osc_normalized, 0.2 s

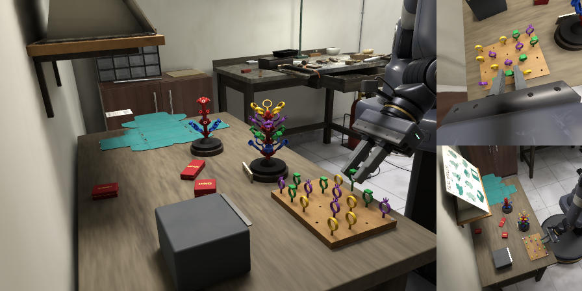R 451 166 866, 70 -7 -71, -10 -99 0, 21. Base. Camera 918 552 1151, -41 -84 -36, -89 46 -6

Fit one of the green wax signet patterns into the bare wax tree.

[0.011, -0.071, 0.225, 0.131, 0.028, -0.148, 0.63, 0.000, 0.000, 0.000]
